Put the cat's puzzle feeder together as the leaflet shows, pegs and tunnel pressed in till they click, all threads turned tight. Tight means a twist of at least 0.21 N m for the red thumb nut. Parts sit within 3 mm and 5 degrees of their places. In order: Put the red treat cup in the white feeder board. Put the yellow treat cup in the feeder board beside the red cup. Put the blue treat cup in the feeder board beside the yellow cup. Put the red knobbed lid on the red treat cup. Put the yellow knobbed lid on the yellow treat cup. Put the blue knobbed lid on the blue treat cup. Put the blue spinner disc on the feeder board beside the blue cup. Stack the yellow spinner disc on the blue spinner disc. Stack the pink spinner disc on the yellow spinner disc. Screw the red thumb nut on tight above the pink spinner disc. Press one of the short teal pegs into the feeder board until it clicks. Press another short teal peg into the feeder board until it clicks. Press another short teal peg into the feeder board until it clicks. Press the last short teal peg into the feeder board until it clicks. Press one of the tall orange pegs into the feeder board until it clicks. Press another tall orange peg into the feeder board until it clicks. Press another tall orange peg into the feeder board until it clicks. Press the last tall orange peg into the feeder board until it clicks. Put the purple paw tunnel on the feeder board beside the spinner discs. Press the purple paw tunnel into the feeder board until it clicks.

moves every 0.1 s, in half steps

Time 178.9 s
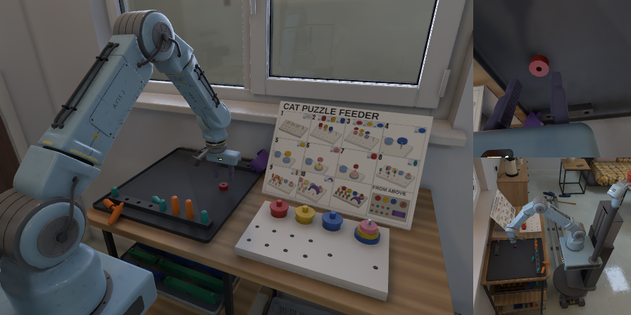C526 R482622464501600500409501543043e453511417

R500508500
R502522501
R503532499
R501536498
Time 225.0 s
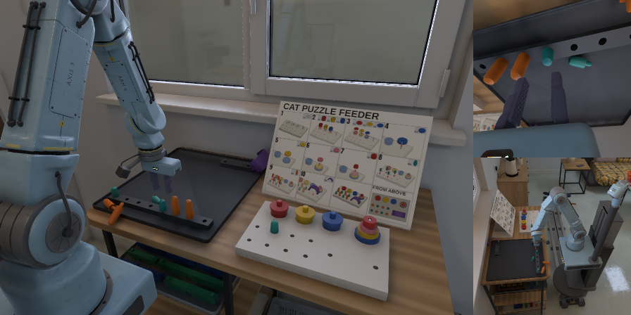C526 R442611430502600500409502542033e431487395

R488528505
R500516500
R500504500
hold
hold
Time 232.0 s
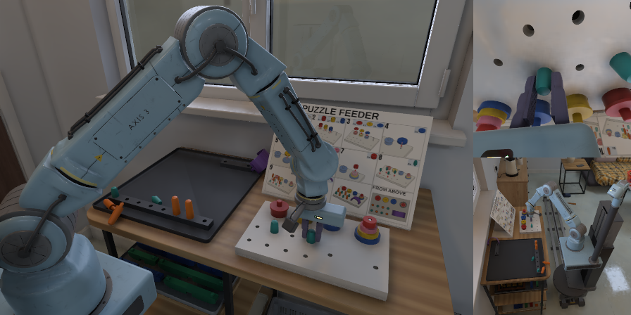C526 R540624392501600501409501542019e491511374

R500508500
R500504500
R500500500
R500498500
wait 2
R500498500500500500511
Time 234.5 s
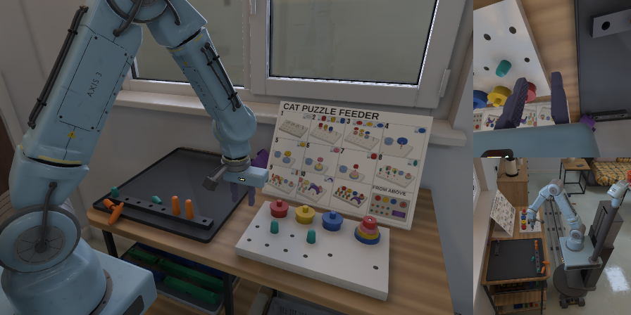C526 R495608411501600500409501542033e459490382

R396496543
R396498543
R398500543
R399500541498500499500
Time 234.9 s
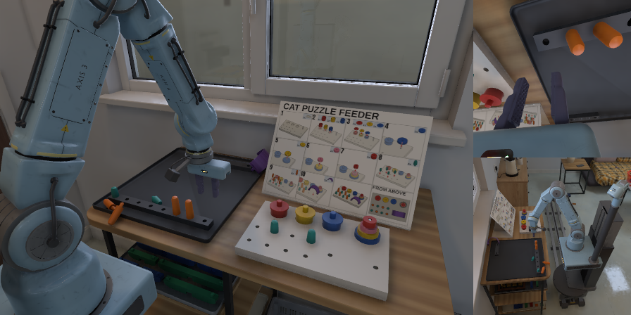C526 R473608420501600500409501542033e447487387

R399500541
R399500541
R399500541
R399502541
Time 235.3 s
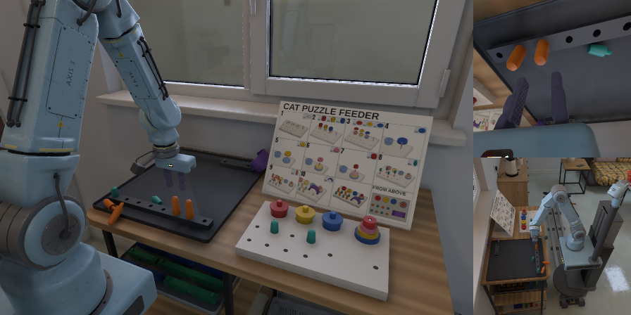C526 R450608430502600500409502542033e433486393

R399502541
R398502543
R399502541
R399502541
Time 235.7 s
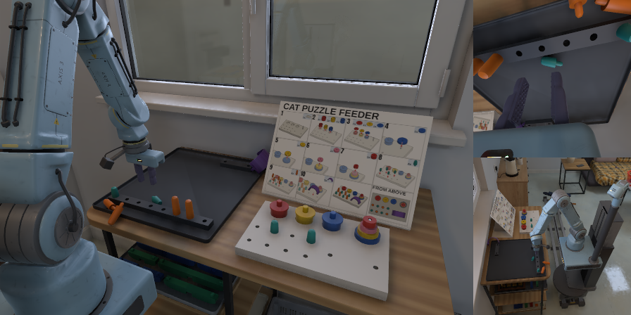C526 R430608438501600500409501542033e421487398

R399502541
R401506540
R406510537
R423514532
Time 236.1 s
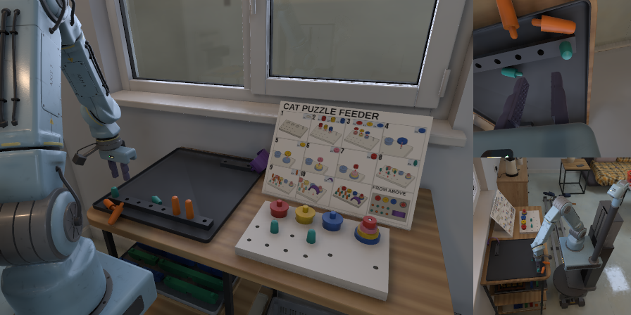C526 R406610448501600500409501542033e408491403

R454524521
R483530507
R497520501
hold
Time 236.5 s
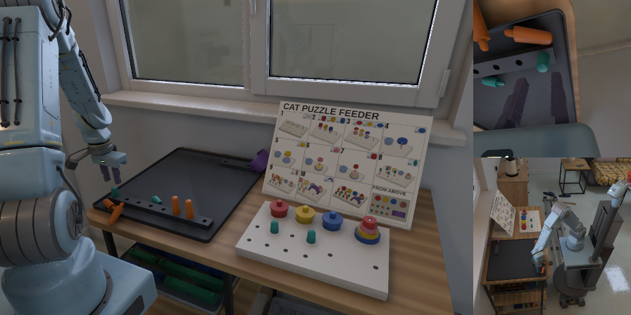C526 R399615450501600500409501542033e404495407

hold
hold
R500510500
R500522500
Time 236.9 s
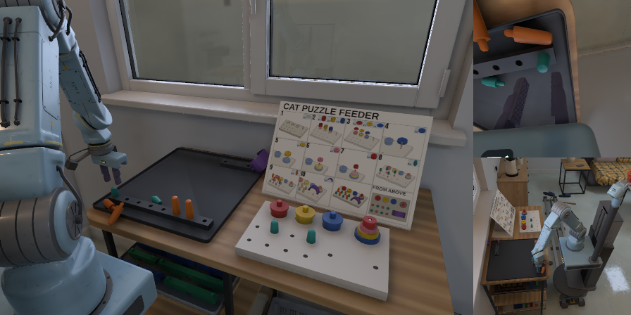C526 R399615450501600500409501542033e404495408

R500534500
R500538500
R500534500
R502526501
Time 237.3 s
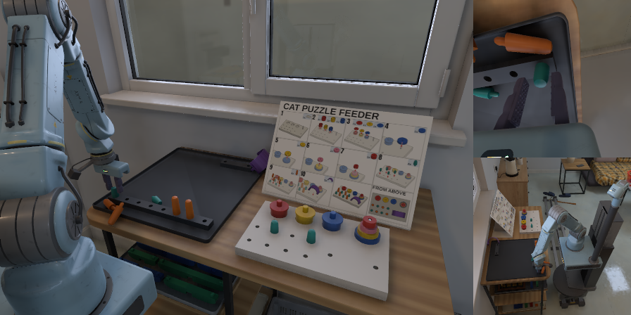C526 R399623450501600500409501542033e403500413

R505516497
R506508495
hold
hold
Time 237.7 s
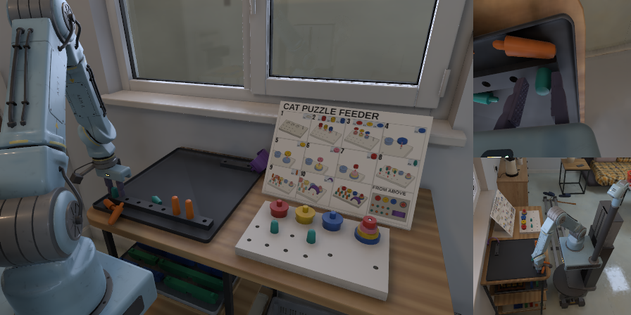C526 R400625450501600500409501542033e404501415

R500500500502500501467
hold
hold
hold
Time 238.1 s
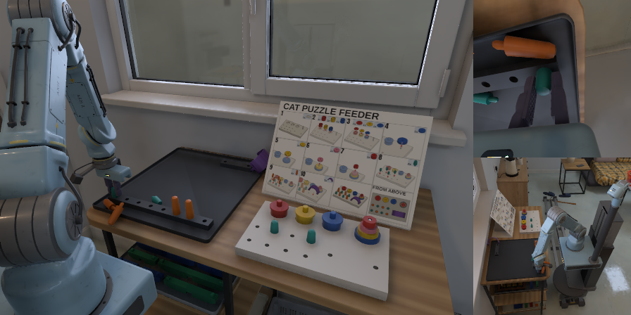C526 R400625450501600501409500542020e404501415

hold
hold
hold
hold
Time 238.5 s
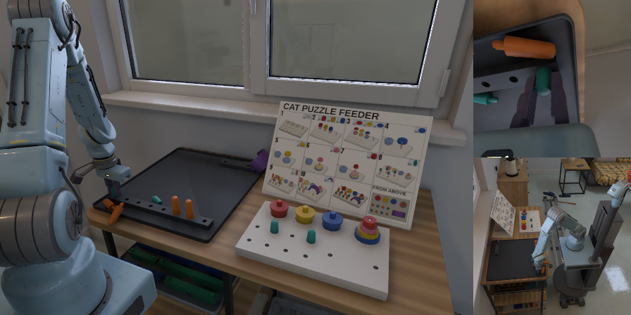C526 R400625450501600501409500542019e404501415

R500482500
R504462501
R518436497
R538422493
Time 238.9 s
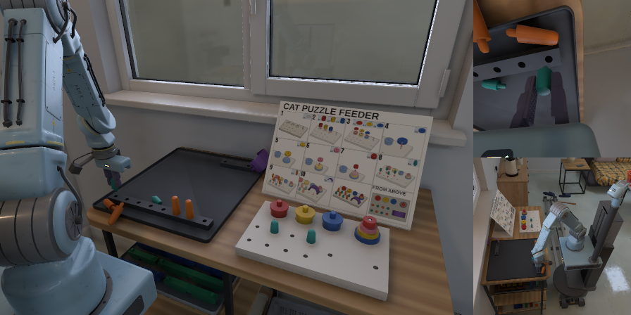C526 R403615449501600501409500542019e406496409

R567428488
R588448482
R600460477498498499500
R601462471
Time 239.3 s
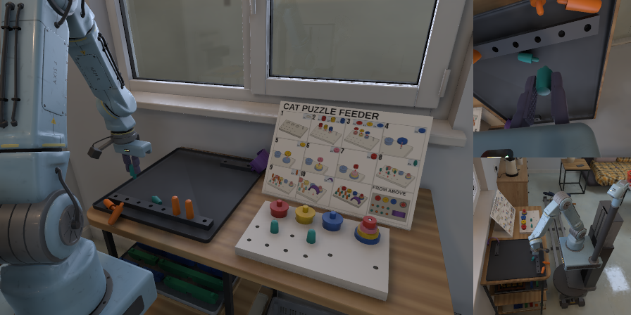C526 R420604446501600501409501542019e417487397

R598470468
R601474465
R603480459
R600486456
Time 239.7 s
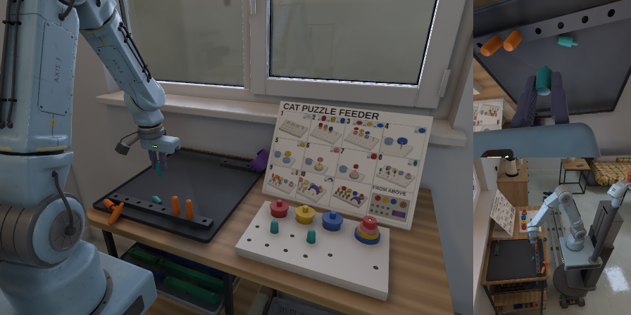C526 R445598436501600500409501541019e427484389

R599492452
R598496449
R597502447
R593508444
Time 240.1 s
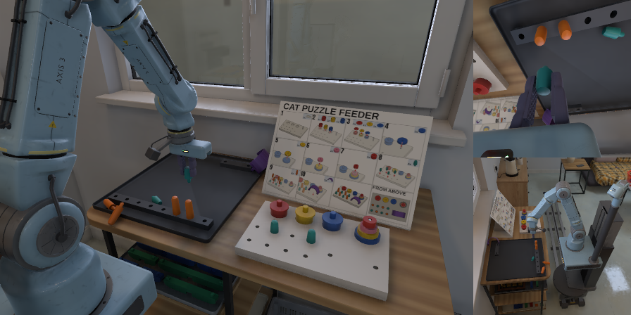C526 R466598425501600500409501541019e436483384

R590514440
R589518438
R586524433
R582530432
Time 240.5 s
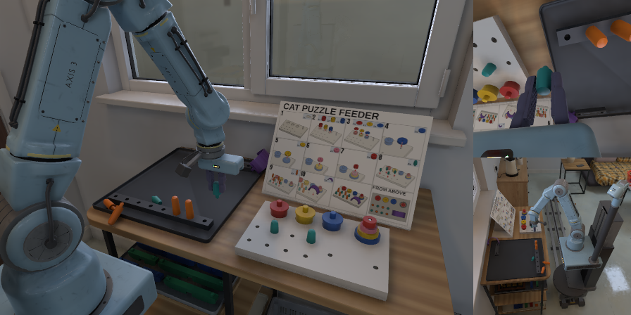C526 R486602411501600500409501541019e447485381

R579536431
R574540433
R559548441
R545552451
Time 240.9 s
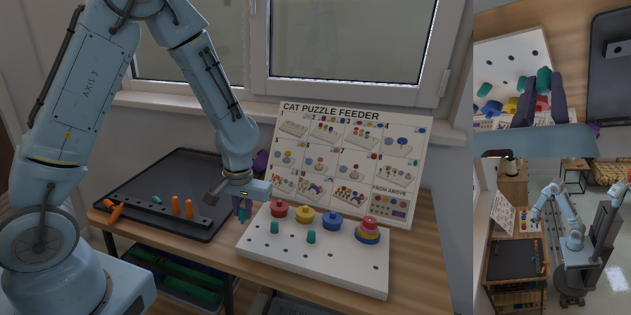C526 R499611398501600500409501541019e462490378

R526546472
R509538490
R501520498
R500506500
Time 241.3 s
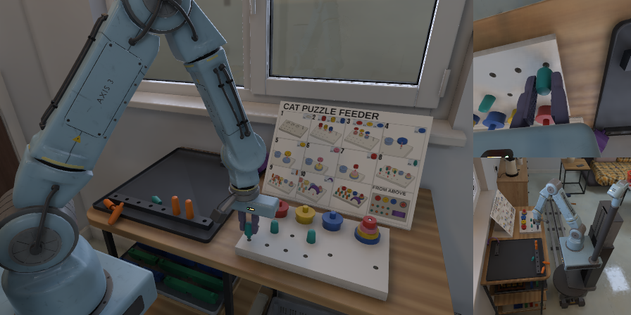C526 R503619394501600500409501541019e469495379

hold
hold
hold
R499502502
R499506502501500498500
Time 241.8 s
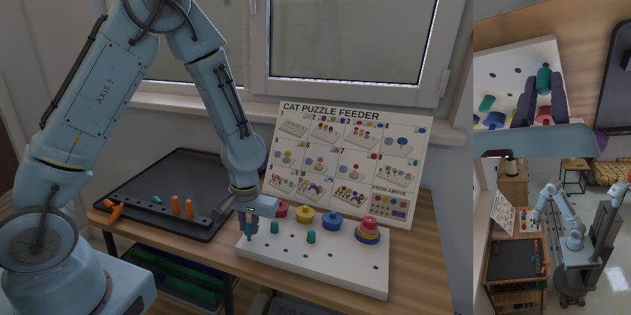C526 R503619394501600500409501541019e470495379

R499510502
R500510500
R500510500
R500510500
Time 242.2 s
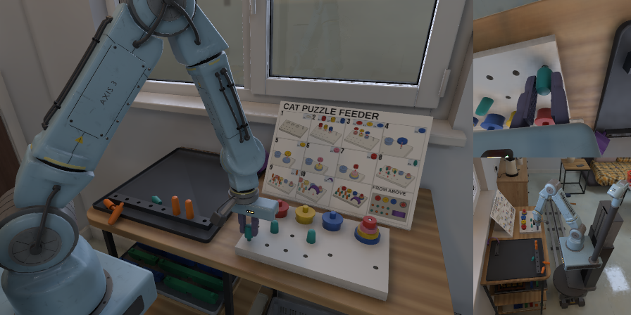C526 R503621394502600500409502541019e471496380

R500512500
R500514500
R500516500
R499514502
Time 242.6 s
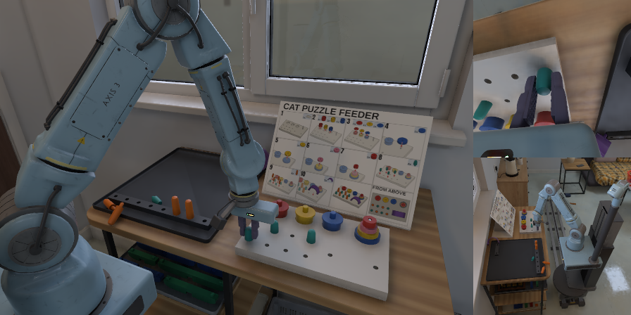C526 R503623394502600500409502541019e472497381

R499518502
R500518500
R500510500502500501500
R500508500
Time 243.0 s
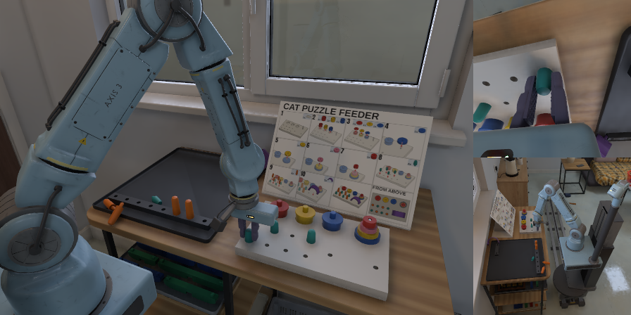C526 R503624394503600500409502541019e473498381

R499502502
R499498502
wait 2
R499498502500500500511
hold
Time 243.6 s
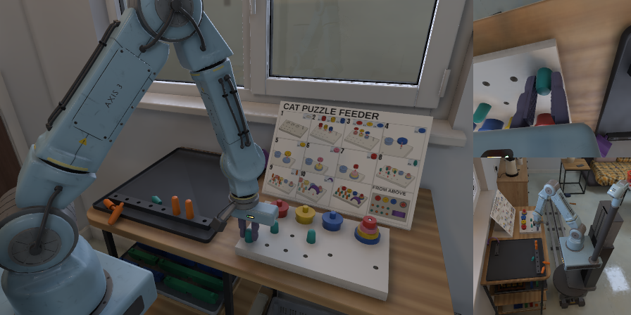C526 R503624394502600500409502542019e473498381

hold
hold
hold
R497496501
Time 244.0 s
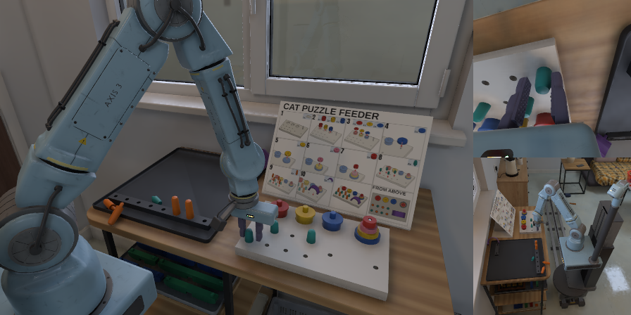C526 R503624395502600500409502541030e473498381

R496490501
R496478501
R497466503
R493456515500502500500
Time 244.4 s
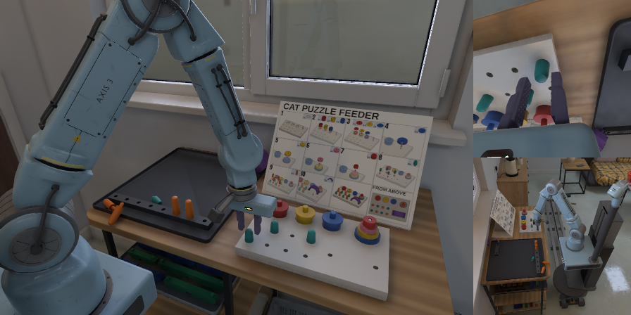C526 R502618395502600500409502542030e469495380

R483456533501504503500
R465472558501508503500
R451488577501512503520
R442496582501512503500
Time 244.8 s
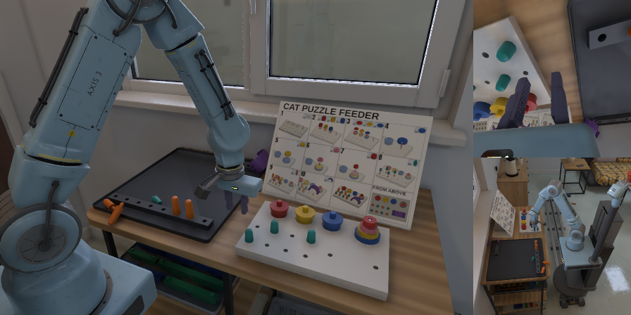C526 R493612409501600501412500548035e460491384

R438498577501512503500
R430500576501512503500
R425500573499512502500
R422500568501512503500
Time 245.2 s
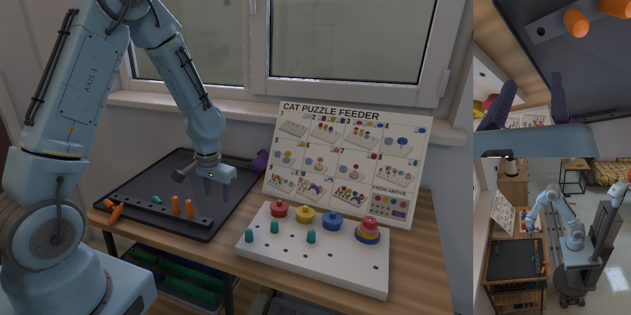C526 R477612426499600502417499556050e450491393

R419500564501514503500
R416502559501514503500
R414504554501512503500
R411506549501512503500
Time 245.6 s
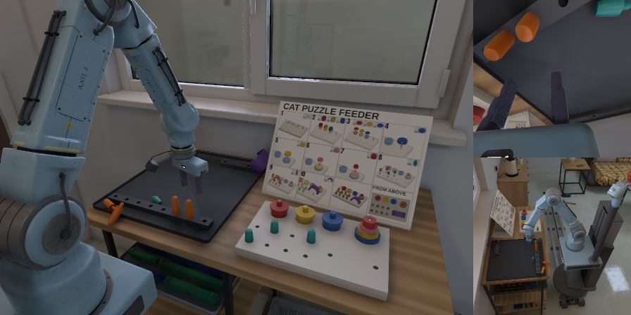C526 R458613438498600503424497564050e439492401

R408510544501512503500
R406512539501512503500
R408516532501512503500
R419522523501510503500
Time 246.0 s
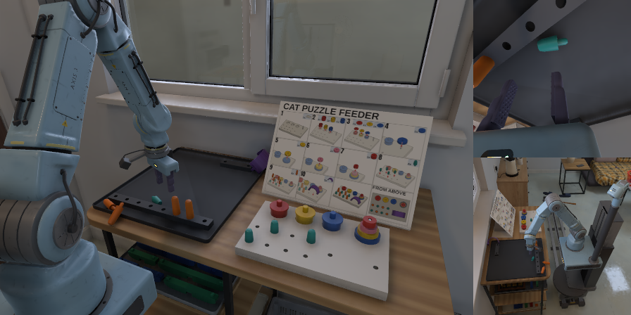C526 R440615446497600504429495571050e426494407

R438526516501506503500
R468530509
R489528503500502500500
R497516501
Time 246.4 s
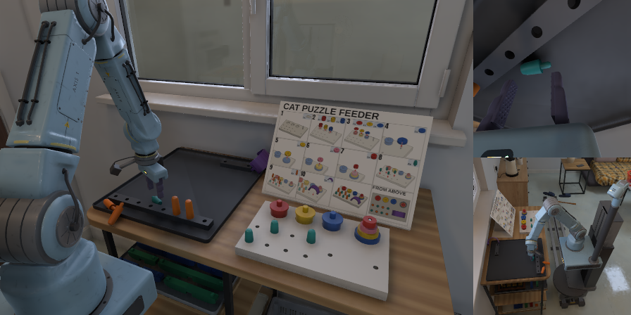C526 R431622448496600504432494573050e423497412

hold
hold
R500514500
R498528499498500499500
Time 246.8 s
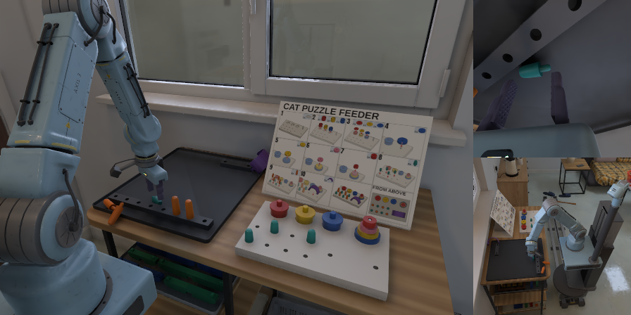C526 R431624448496600504432494573050e423499413

R497532501
R499528502
R500518500
R500508500
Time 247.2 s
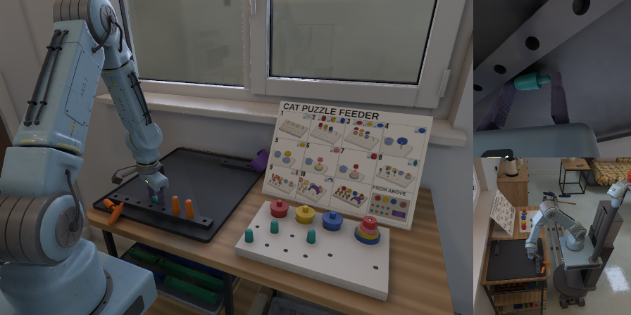C526 R431629448496600504432495573050e424503418

hold
hold
R500502500500500500460
R500502500500500500460
R500500500500500500460
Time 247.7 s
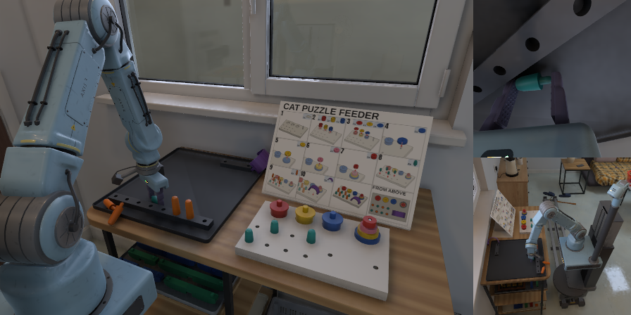C526 R431630448496600504432495573047e424503418

R500500500500500500490
R500500500500500500490
R500500500500500500490
hold
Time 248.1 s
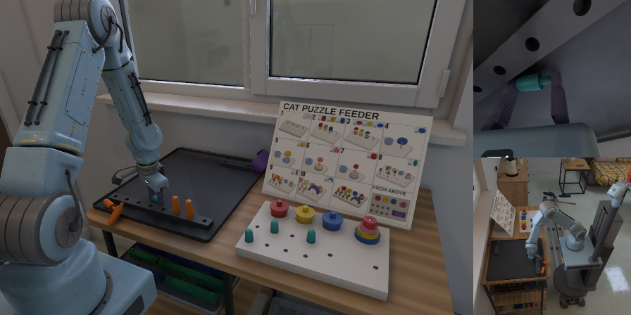C526 R431630448496600504432495573046e424503418

hold
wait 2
R500488500
R500476500
R497474501500492500500
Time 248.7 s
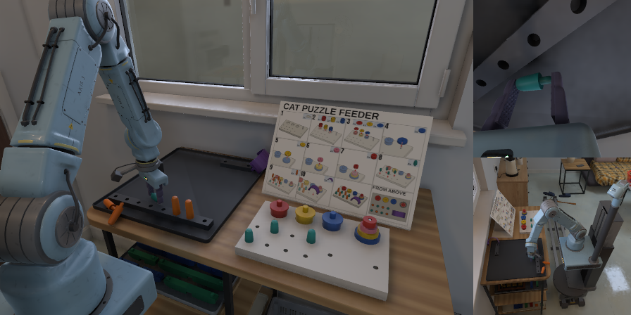C526 R431627448496600504432495573046e424501416

R494482506500480500500
R488492511500466500500
R483496514500454500500
R481500515502448501500
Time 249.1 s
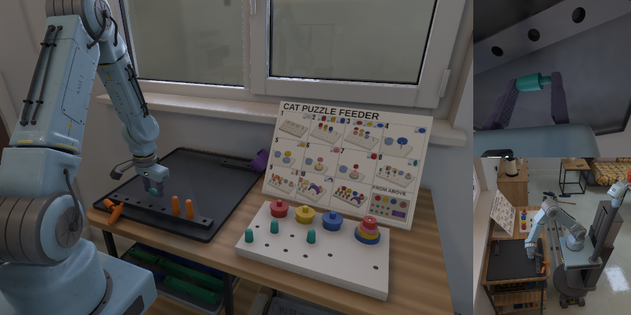C526 R428624451496600502413495550046e423500415

R480504517501448503500
R486510512499460502500
R491516508500472500500
R494520505502486501500
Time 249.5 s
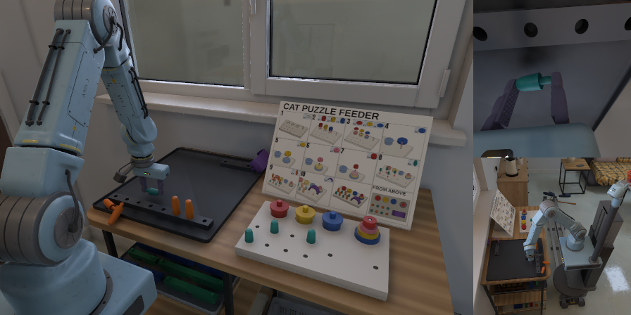C526 R425627453494600501403494524046e425502417

R499522502502496501500
R501514498
hold
R500500500
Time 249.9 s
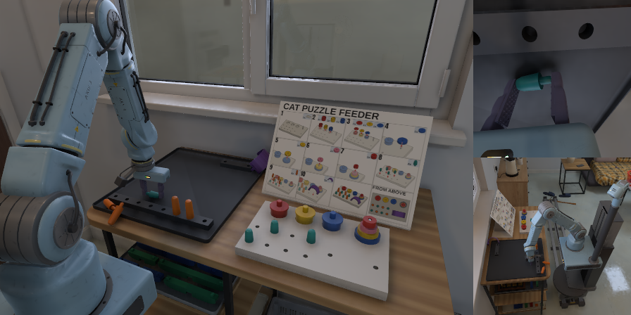C526 R425630453494600502403494523046e426504419

hold
hold
hold
R500500500498500499510
R500500500498500499508
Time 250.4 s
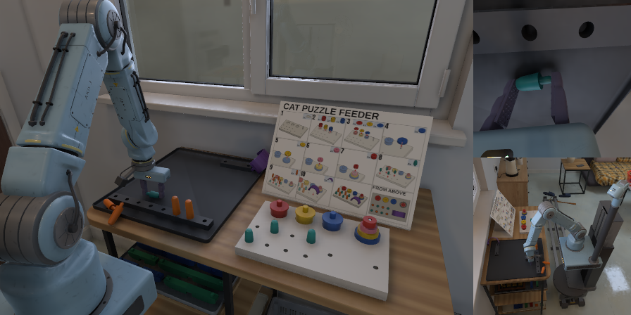C526 R425630453494600501403494524050e426504419

hold
hold
R498498499
R496496501
R496486501
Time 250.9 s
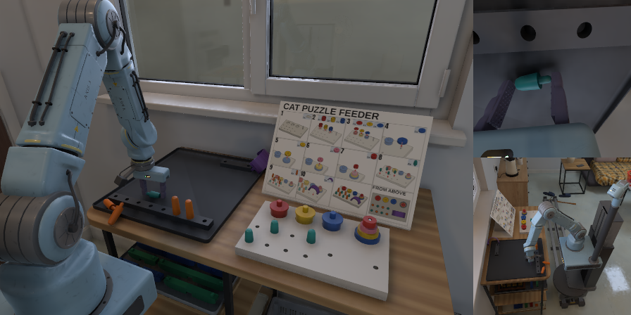C526 R425629453494600501403494524054e425504419

R497472501
R500462500501504504500
R502458501499514508500
R506464500497530516500
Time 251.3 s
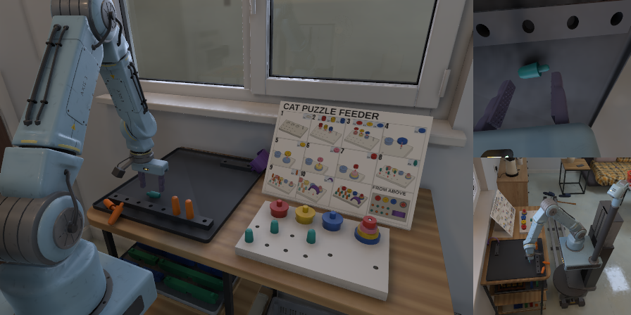C526 R425622453491600501405491528054e426499414

R506474502497544522500
R510482503495552528476
R510484503495554530500
R512488502492554531500
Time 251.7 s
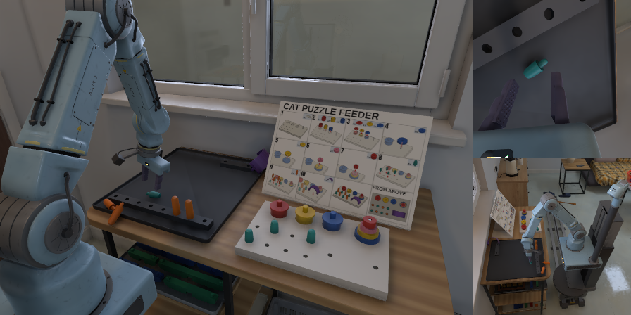C526 R426617454474596505425476561043e437498410

R512492502488554532500
R511496504485554533500
R510498503483552534500
R512498502480550536500
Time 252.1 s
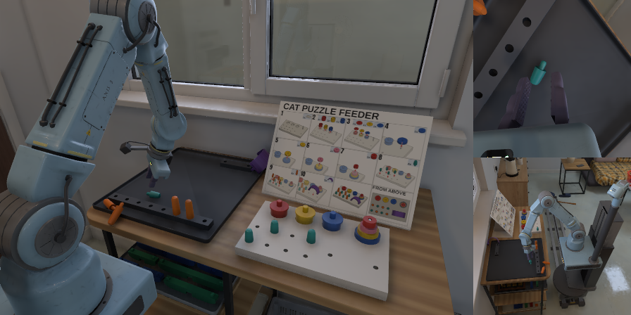C526 R428616454456589509458470586030e449501408

R512498502476548535500
R512500502474546536500
R512502502472544535500
R512504502473540533500
